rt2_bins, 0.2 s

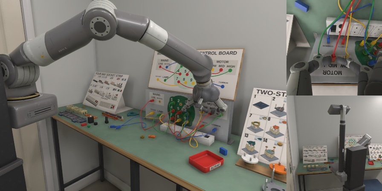R 505 -668 142, 53 -14 -84, 30 96 2, 13, tips 0 -19 158, 30 124 157, 0 17 160, -30 125 156. Base. Camera -406 -715 416, 90 38 -22, 39 -92 -1

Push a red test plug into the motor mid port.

0 121 130 129 128 130 128 229 128 128 128 128 128 128 128 128 128 128 125 130 128 128 128
